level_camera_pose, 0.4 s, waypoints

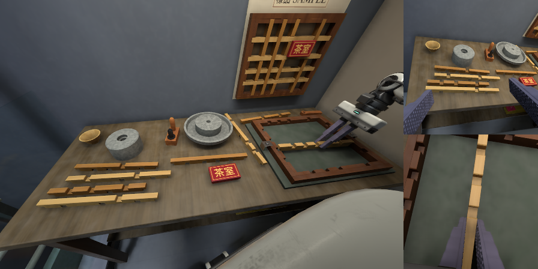R 499 404 391, -38 92 -5, -14 0 99, 16. L -389 115 -45, 21 55 81, 93 -37 1, 128. Base. Head -26 42. Camera 1246, 0 67 74, 100 0 0
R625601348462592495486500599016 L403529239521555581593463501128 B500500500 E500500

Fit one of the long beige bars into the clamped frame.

R625604348464593495486500599000
